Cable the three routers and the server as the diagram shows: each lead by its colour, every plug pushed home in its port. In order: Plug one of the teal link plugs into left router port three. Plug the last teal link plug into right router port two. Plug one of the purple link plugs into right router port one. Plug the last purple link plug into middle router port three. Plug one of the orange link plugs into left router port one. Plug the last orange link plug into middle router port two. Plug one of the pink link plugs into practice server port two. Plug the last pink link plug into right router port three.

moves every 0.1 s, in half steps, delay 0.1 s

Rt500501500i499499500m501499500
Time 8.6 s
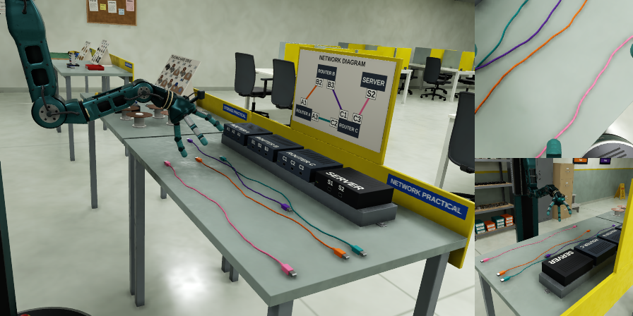C518 R477587567563577487438539432148t500416653i573542653m427542653e370564540

Rt500502500i495497501m505497501
Rt500521506i485491505m515491505
Rt500522506i485491504m515491504
Rt500522505i485491503m515491503
Rt500526501i485491502m515491502
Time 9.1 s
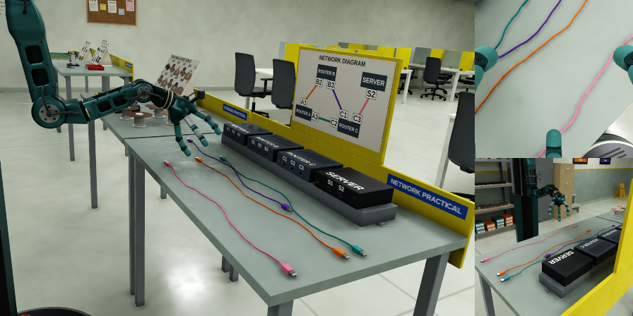C518 R477587567563577487438539432116t500436658i558534657m442534657e370564540

Rt500529498i485491501m515491501
Rt500529495i485491500m515491500
Rt500528492i485491499m515491499
Rt500526489i487492498m513492498
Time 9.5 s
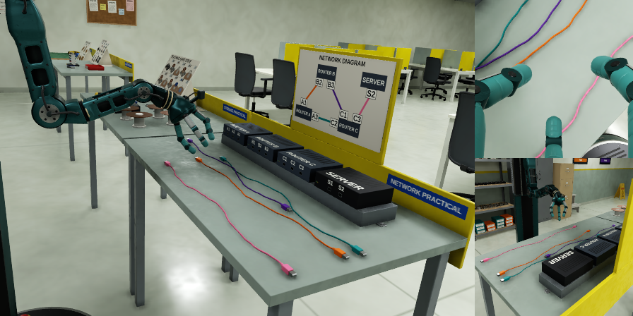C518 R477587567563577487438539432065t500471656i540523658m460523658e370564540

Rt500525487i489494498m511494498
Rt500523484i492496497m508496497
Rt500520483i494497497m506497497
Rt500517485i495497497m505497497
